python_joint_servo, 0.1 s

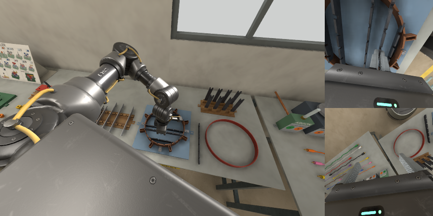R joints -14 137 17 107 -71 42 128, 418 -476 460, 0 0 -100, 0 100 0, 110. L joints 84 25 -115 124 -69 -20 -65, 372 181 70, 0 -1 -100, -94 -33 0, 5. Torso joints 786. Base. Head 30 53. Camera 115 37 694, 52 30 -80, 50 -87 0
right.servo_j([-0.241, 2.399, 0.298, 1.862, -1.240, 0.740, 2.225])
right.gripper.move(0.110)
left.servo_j([1.459, 0.444, -2.011, 2.162, -1.201, -0.355, -1.134])
left.gripper.move(0.005)
torso.move(0.786)
base.move(0.000, 0.000, 0.000)
head.move(0.524, 0.925)

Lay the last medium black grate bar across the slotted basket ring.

left.servo_j([1.444, 0.445, -2.015, 2.150, -1.195, -0.366, -1.148])
left.gripper.move(0.000)
